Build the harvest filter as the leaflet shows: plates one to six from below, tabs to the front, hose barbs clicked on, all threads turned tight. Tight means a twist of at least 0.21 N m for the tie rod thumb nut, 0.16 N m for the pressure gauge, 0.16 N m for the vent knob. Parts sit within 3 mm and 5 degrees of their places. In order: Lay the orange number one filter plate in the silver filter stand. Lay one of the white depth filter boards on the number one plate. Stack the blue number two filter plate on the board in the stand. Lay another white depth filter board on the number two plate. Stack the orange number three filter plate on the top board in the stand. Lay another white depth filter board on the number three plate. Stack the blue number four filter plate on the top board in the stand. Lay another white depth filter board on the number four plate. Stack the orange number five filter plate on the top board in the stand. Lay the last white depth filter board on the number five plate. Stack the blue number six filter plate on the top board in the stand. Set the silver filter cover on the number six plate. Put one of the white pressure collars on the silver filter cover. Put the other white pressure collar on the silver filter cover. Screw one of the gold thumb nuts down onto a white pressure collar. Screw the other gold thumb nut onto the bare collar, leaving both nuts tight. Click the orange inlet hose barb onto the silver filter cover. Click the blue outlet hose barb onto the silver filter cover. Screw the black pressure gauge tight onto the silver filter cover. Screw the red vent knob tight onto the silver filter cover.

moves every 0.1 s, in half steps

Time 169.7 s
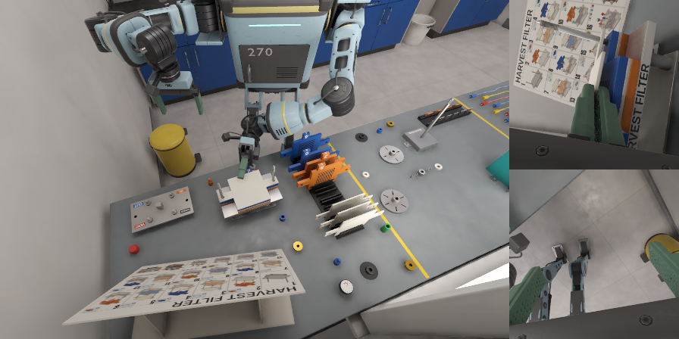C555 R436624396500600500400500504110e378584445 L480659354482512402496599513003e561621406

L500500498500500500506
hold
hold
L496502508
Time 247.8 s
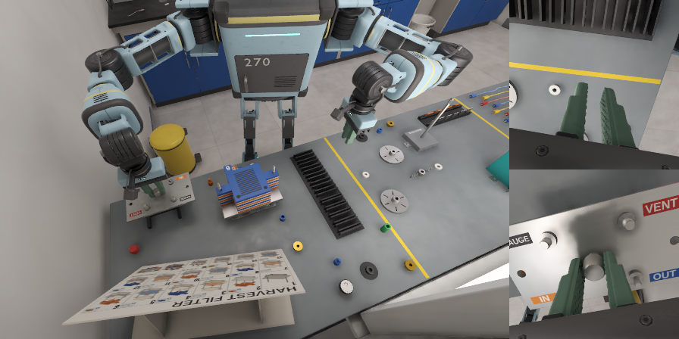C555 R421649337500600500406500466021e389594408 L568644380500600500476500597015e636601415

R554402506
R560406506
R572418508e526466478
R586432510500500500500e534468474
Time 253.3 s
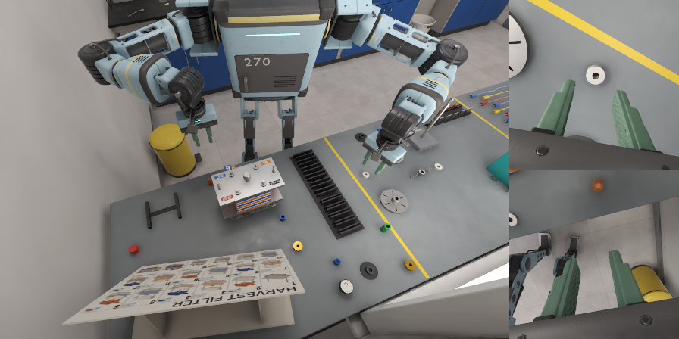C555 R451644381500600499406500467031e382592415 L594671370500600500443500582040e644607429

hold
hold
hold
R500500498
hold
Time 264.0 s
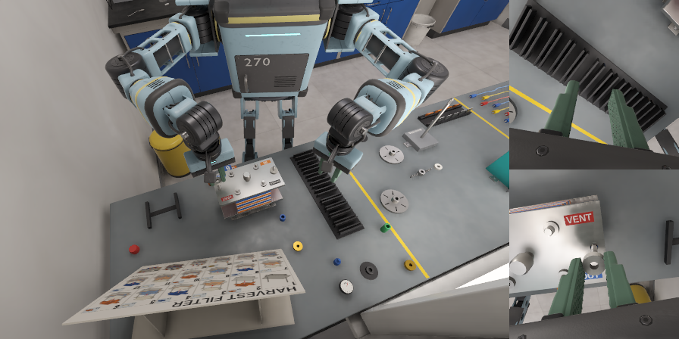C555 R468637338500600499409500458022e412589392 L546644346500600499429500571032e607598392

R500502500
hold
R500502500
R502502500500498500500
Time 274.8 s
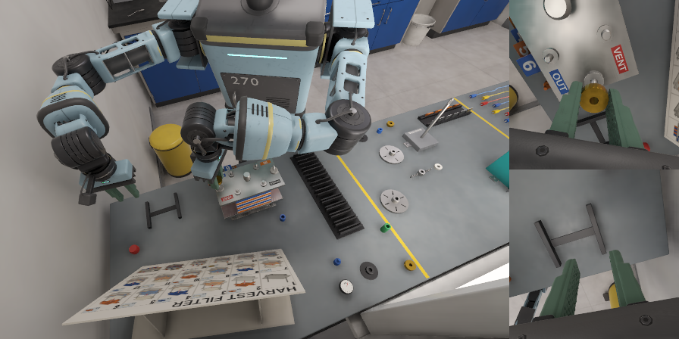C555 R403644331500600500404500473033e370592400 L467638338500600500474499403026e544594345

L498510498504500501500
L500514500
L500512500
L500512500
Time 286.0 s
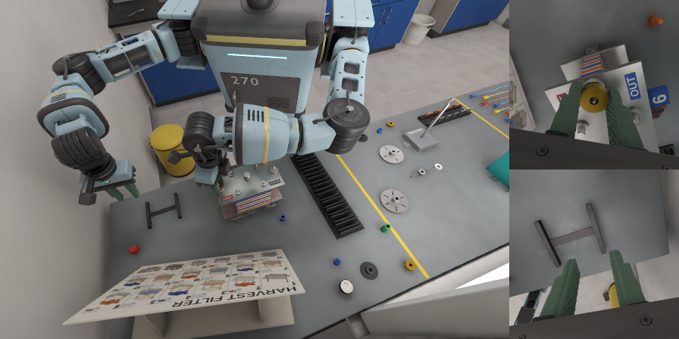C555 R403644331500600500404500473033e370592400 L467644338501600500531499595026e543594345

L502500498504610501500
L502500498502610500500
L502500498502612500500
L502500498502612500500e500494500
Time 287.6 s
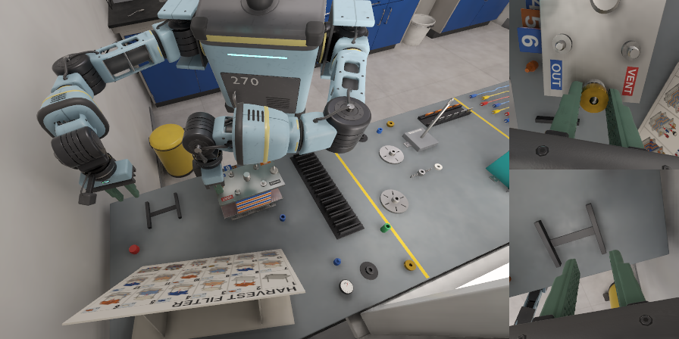C555 R403644331500600500404500473033e370592400 L467644338502600501520500402026e543593345

L500500498500492500510
L500500498500452500509e500494500
L500500498500410500500
L500500500498392498500
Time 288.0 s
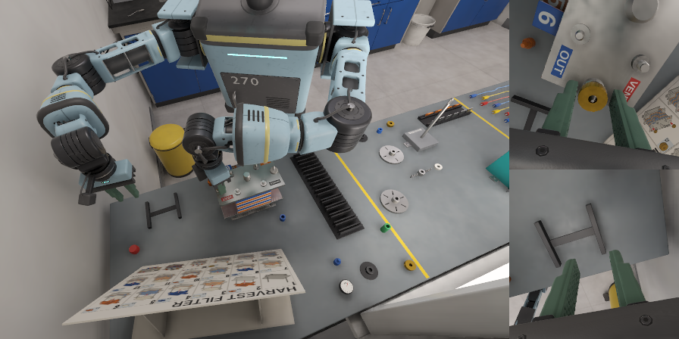C555 R403644331500600500404500473033e370592400 L467644338501600501562500421035e543592345

L500500500498388498500e500500500
L500500500498388500500
L500500500498390500500
L500500500500390498500e498500500
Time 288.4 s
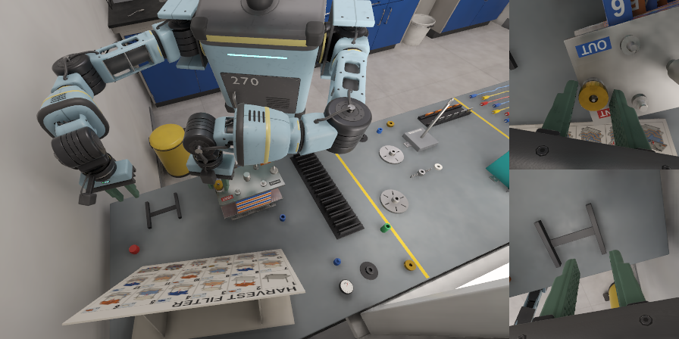C555 R403644331500600500404500473033e370592400 L467644338501600501600499494035e544593345

L500500500500388498500
L500500500498388498500
L500500500498390498500
L500500500498390498500e500498500
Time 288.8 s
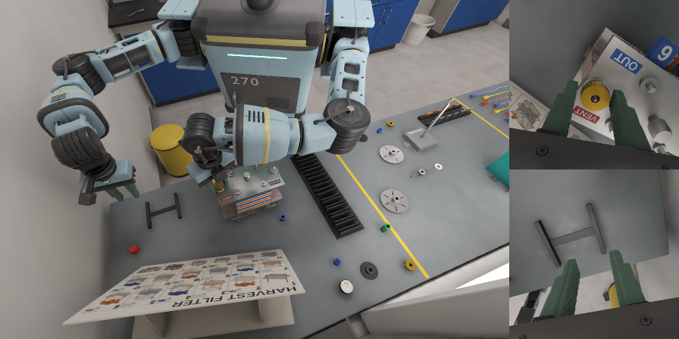C555 R403644331500600500404500473033e370593400 L467644338502600501571498571035e543594345

L500500502498390498500
L500500502498388500500
L500500500498388500500e500502500
L500500500500390498500
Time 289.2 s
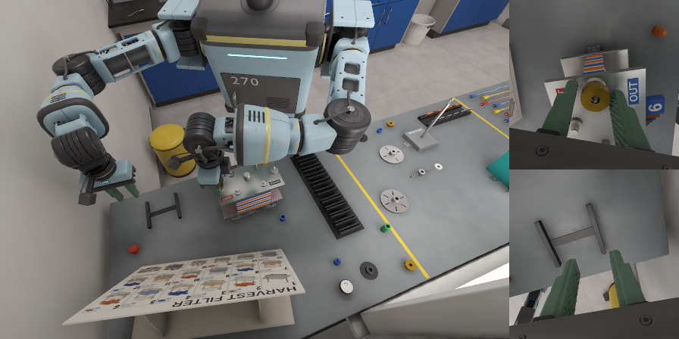C555 R403644331500600500404500473033e370593400 L467644338502600501494500600035e544594345

L500500500500390498500
L500502500498388500500e500502500
L500500500498388500500
L500500500498390498500
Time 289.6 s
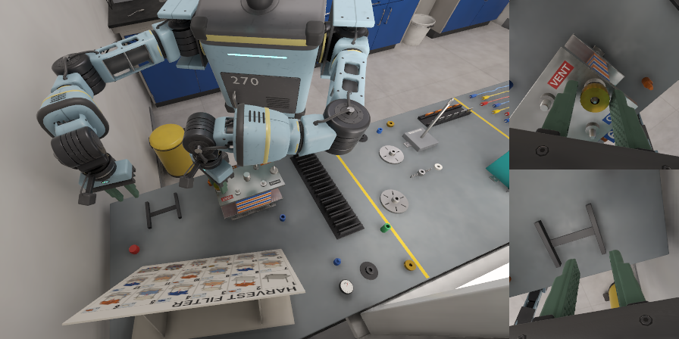C555 R403644331500600500404500473033e370592400 L467644338501600501421500562035e543594345

L500502500498390498500
L500500500498388500500e498500498
L500500500500388500500
L500498500498390500500
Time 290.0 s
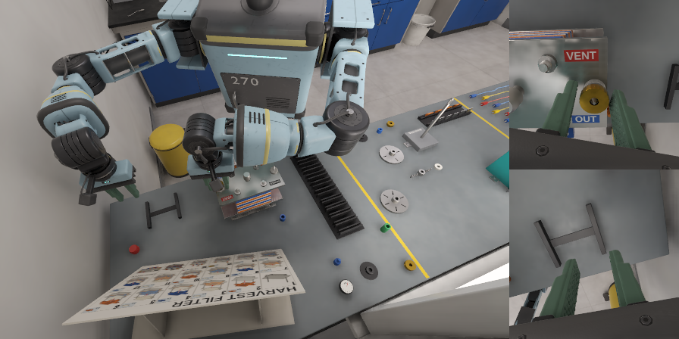C555 R403644331500600500404500473033e370593400 L467644338501600501402502482035e543595345

L500498500498390498500
L500500500500388498500e500502500
L500502500498396498500
L500500500498436500500
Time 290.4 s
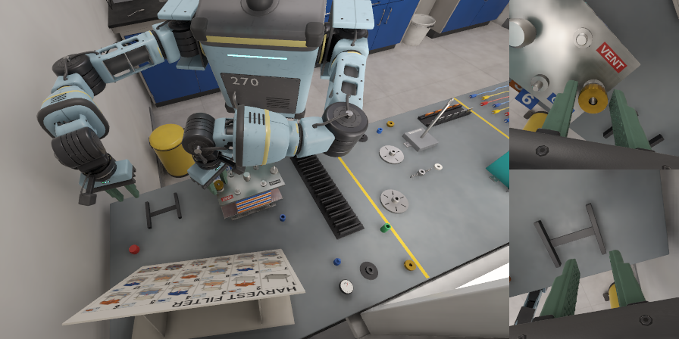C555 R403644331500600500404500473033e370593400 L467644338502600501443502418035e543596345

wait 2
L500500500500500500500
hold
L500500500500500500465
hold
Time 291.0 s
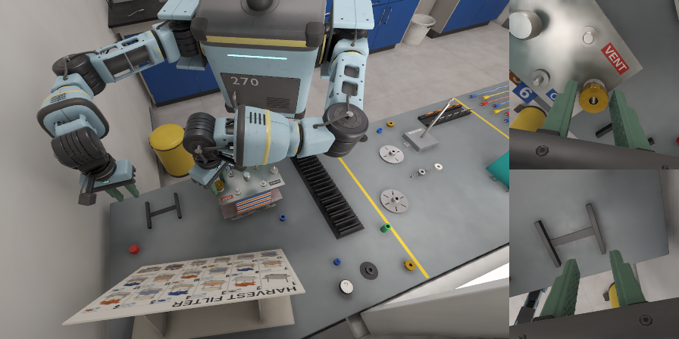C555 R403644331500600500404500473033e370593400 L467644338501600501446502416033e543597345

hold
hold
L500500498500508500500
L500500498500548500500
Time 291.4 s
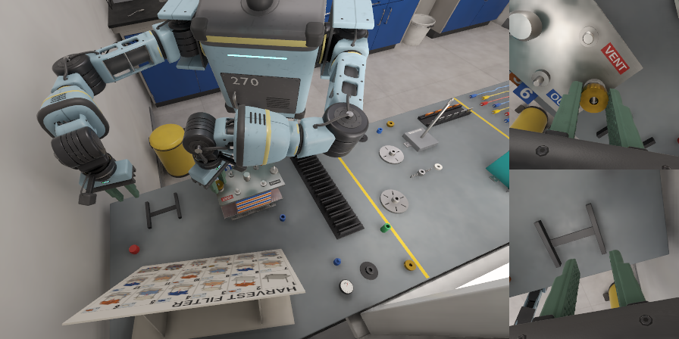C555 R403644331500600500404500473033e370593400 L467644338501600501444502417026e543597345

L500500498502588500500
L500500498502606502500e500490500
L500500500502612502500
L500500500502612500500
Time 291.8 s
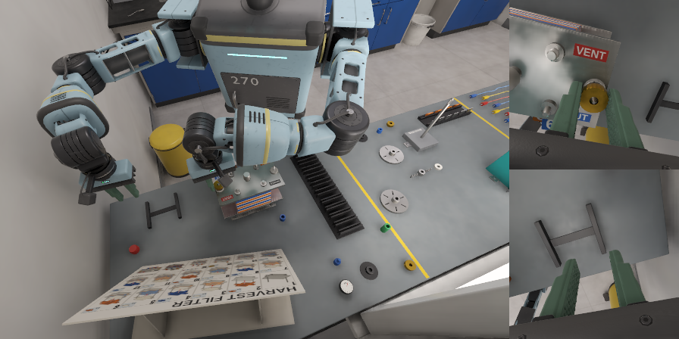C555 R403644331500600500404500473033e370592400 L467644338501600501403501478026e543595345

L500500500502610500500
L500500500504610501500e498492498
L502500500504612501500
L502500500502612500500
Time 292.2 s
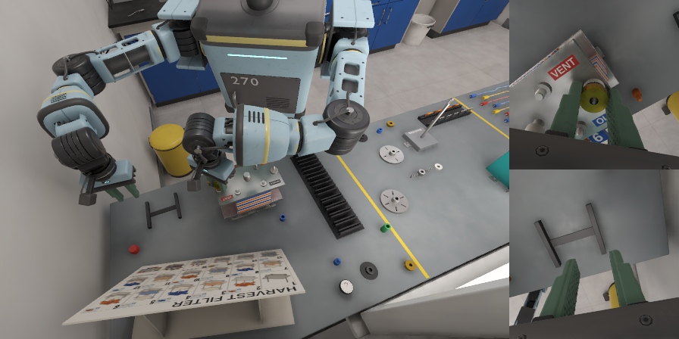C555 R403644331500600500404500473033e370593400 L467644338501600501419501558026e543594345

L502500500502612500500
L502500500502612502500e500494500
L502500498502610502500
L502500498502610502500
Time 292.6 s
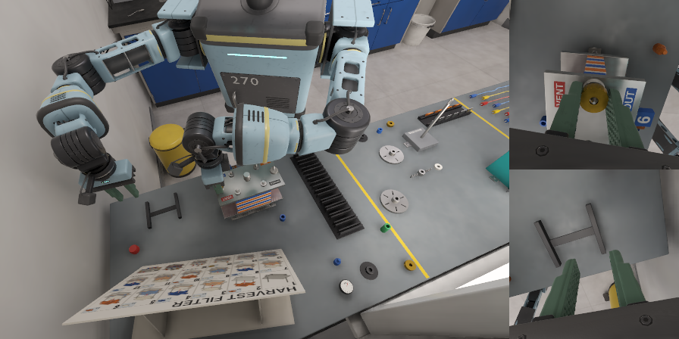C555 R403644331500600500404500473033e370592400 L467644338501600500490500599026e543594345

L502500498504610499500
L502500498504612499500e500494500
L502500498502612500500
L502500498502610500500
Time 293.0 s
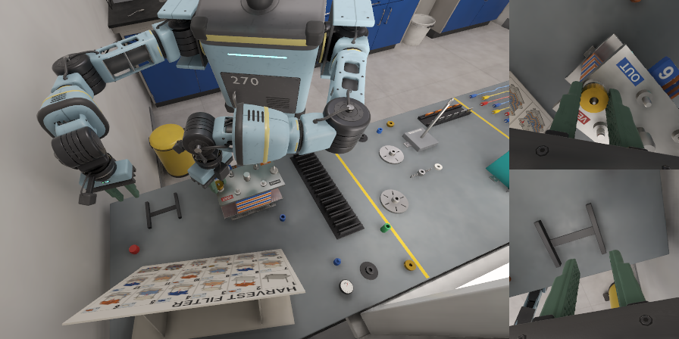C555 R403644331500600500404500473033e370592400 L467644338501600500568499574026e543593345

L502500498502610500500
L502500498504612499500e502494500
L502500498504612499500
L501500496502610502500
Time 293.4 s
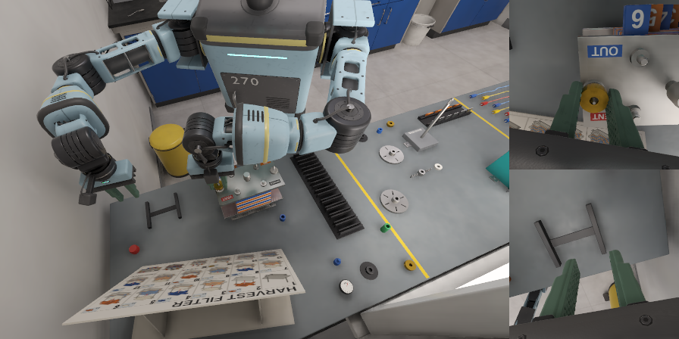C555 R403644331500600500404500473033e370593400 L467644338502600501600498498026e543593345

L501500496502610502500e500496500
L501500496502610502500
L499500496502612502500
L499500496502612502500
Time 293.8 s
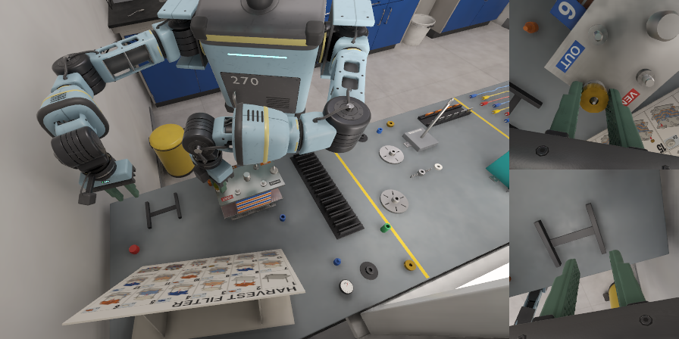C555 R403644331500600500404500473033e370592400 L467644338502600501565500424026e543592345

L500500498502602502500e502494500
L500500498500564502500
hold
hold
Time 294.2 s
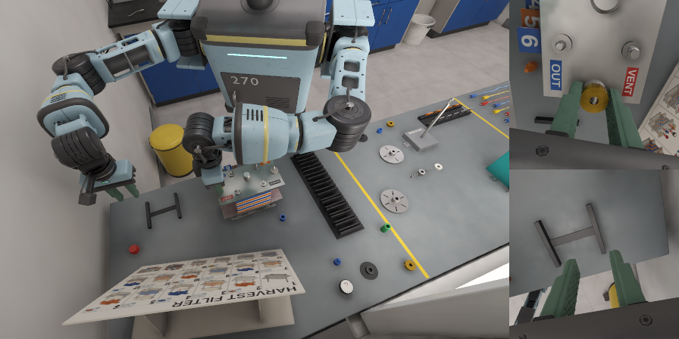C555 R403644331500600500404500473033e370592400 L467644338502600501521500402026e543592345

hold
L500500498500454502510
L500500498500406500509
L500500498498388500500e502500500
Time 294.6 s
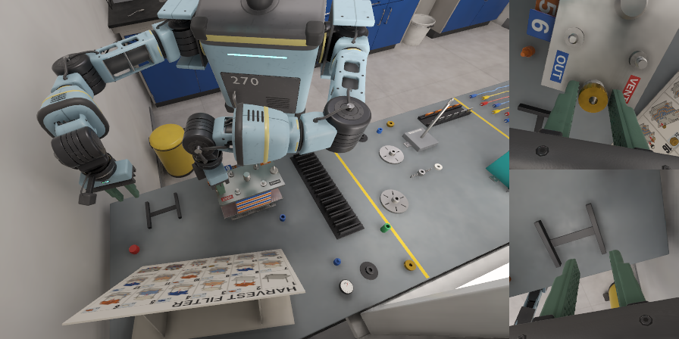C555 R403644331500600500404500473033e370592400 L467644338502600501553500415035e543592345

L498500500498388500500
L500500500498390500500
L500500500498390498500e500500500
L500500500498388498500
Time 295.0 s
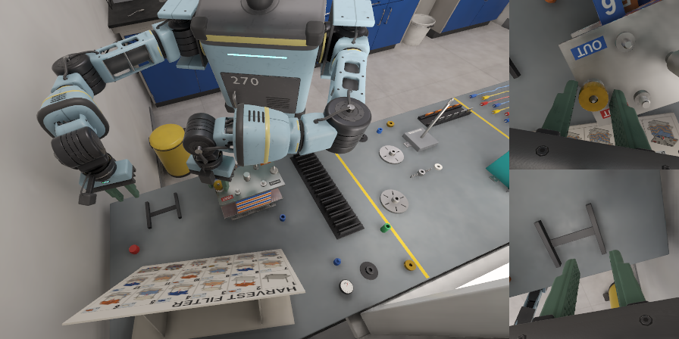C555 R403644331500600500404500473033e370592400 L467644338501600501599499483035e543593345

L500500500498388498500
L500500500500390500500e500502500
L500502500500390500500
L500500500498390498500
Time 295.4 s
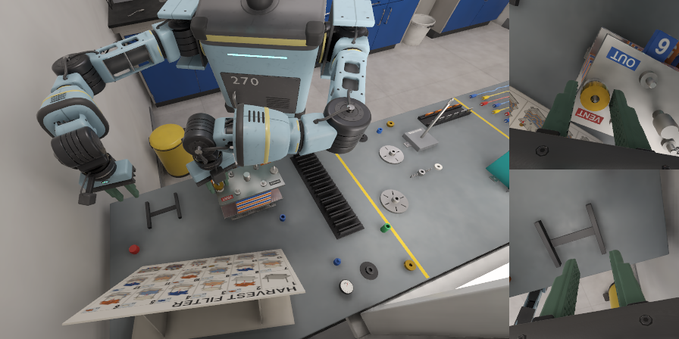C555 R403644331500600500404500473033e370592400 L467644338501600501578498563035e543593345

L500500500498390498500e498500500
L500500502498388498500
L500500500498388498500
L500500500500390500500e500502500
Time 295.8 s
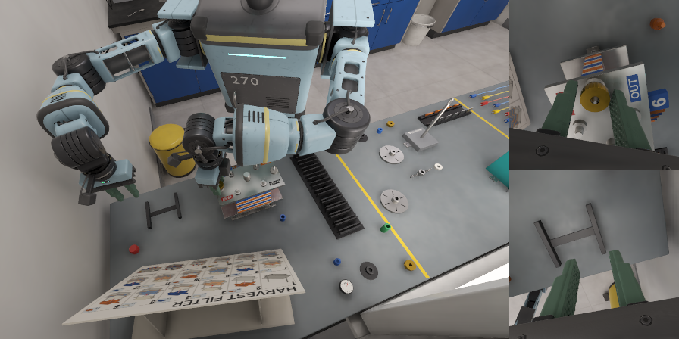C555 R403644331500600500404500473033e370592400 L467644338502600501505499600035e543594345

L500500500498390500500
L500500500498388498500
L500500500500388498500e500502500
L500500500498390500500
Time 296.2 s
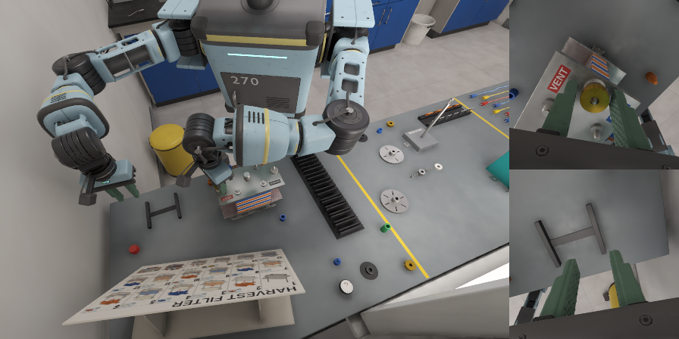C555 R403644331500600500404500473033e370592400 L467644338502600501428500570035e543594345

L500500500498390500500
L500500500498388498500
L500500500498388498500e498500500
L500500500498390500500
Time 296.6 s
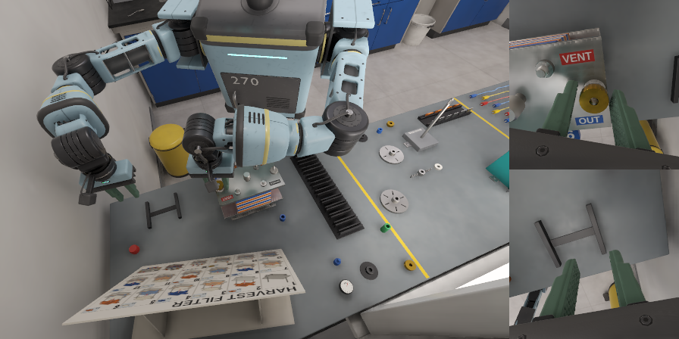C555 R403644331500600500404500473033e370592400 L467644338502600501400502492035e543595345

L500500500500390500500
L500502500500388500500e500504500
L500500500498396498500
L500498500498436498500
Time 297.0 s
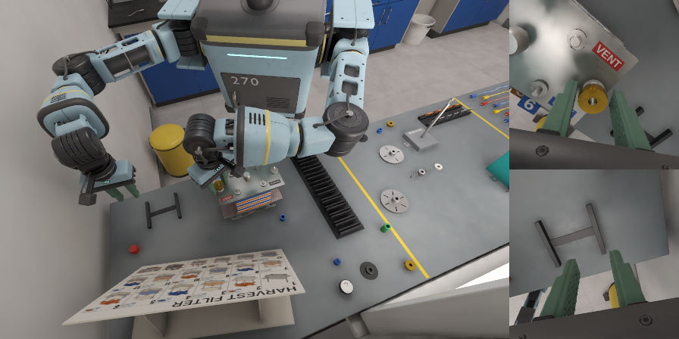C555 R403644331500600500404500473033e370593400 L467644338501600501438502422035e543596345

L500500500500478500500
hold
hold
L500500500500502500465
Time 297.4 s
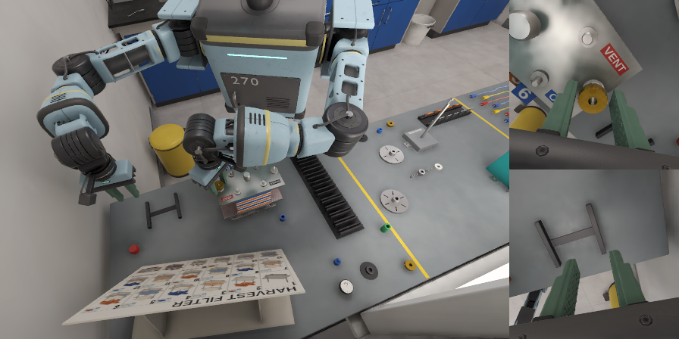C555 R403644331500600500404500473033e370592400 L467644338501600501446502416035e543597345

hold
hold
hold
L500500500500508500500
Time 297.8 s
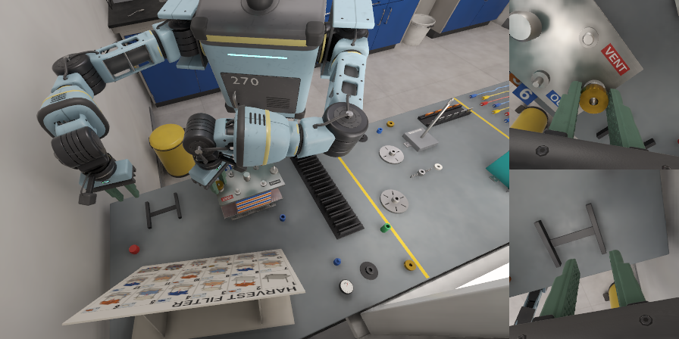C555 R403644331500600500404500473033e370592400 L467644338502600501445502416027e543597345

L500500500500546500500
L500500500500588502500
L500500500502608502500e500492500
L500500500502610502500
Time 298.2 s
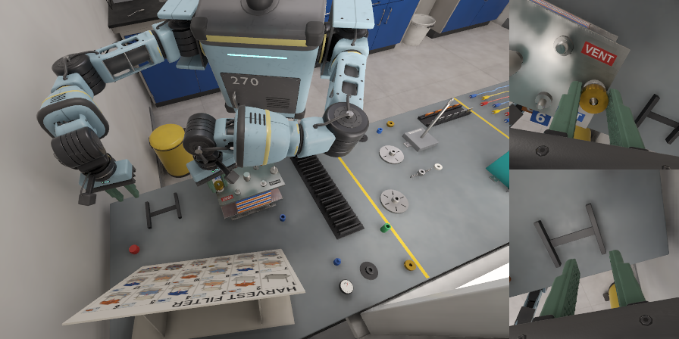C555 R403644331500600500404500473033e370592400 L467644338501600501409502458027e543596345

L500500500502610500500
L500500500502612500500
L500500500502612500500e500492498
L502500500502610502500
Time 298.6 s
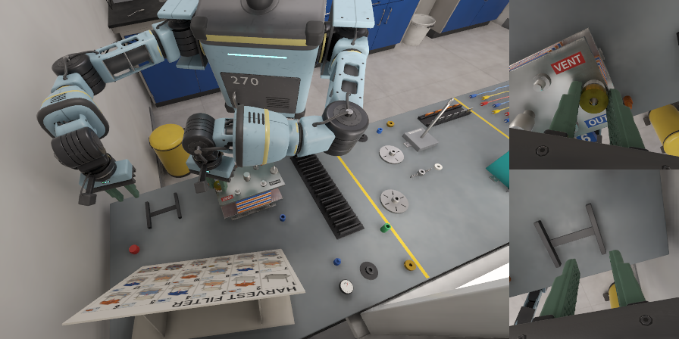C555 R403644331500600500404500473033e370593400 L467644338502600501408501540027e543595345

L502500500502610502500
L502500500502612500500e500492500
L502500498500612500500
L502500498502610502500
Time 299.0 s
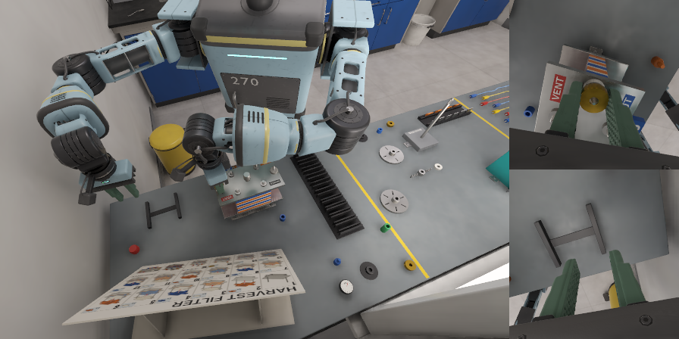C555 R403644331500600500404500473033e370593400 L467645338502600501469500595026e543594345

L502500498502610502500
L502500498502612502500e500494500
L502500498502612500500
L502500498502610500500
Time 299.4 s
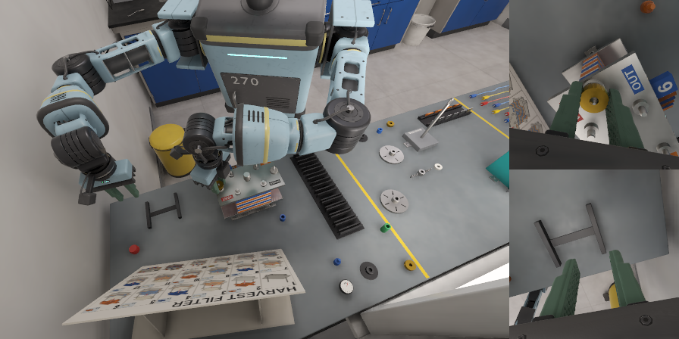C555 R403644331500600500404500473033e370592400 L467645338501600500551499586026e543593345

L502500498504610499500
L502500498504610499500e500494500
L502500498502610500500
L502500498502612500500
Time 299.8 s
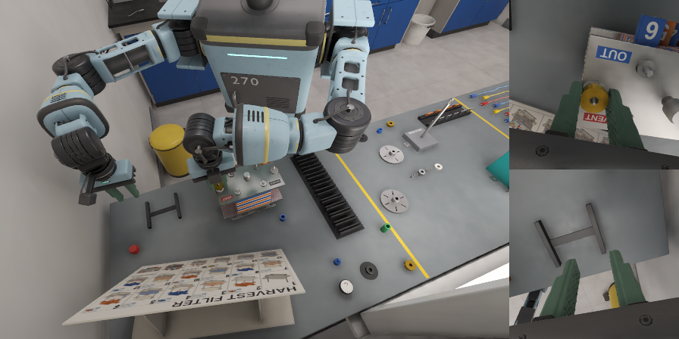C555 R403644331500600500404500473033e370592400 L467645338501600501598498520026e543593345

L502500498502612500500
L502500498502610502500e502494500
L502500498502610502500
L500500498502612502500
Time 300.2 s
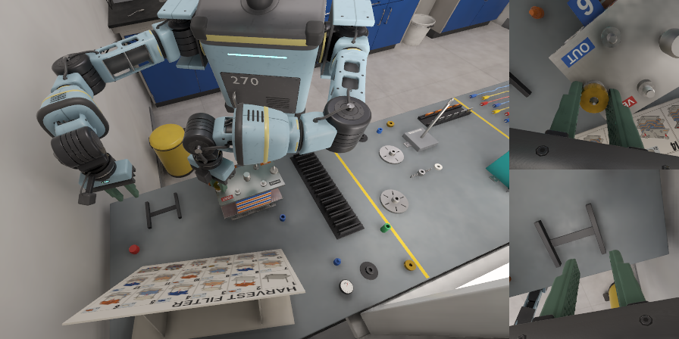C555 R403644331500600500404500473033e370592400 L467645338502600501580499440026e543592345

L500500498502612502500
L500500498502602502500e498496498
L500500498502564502500
hold
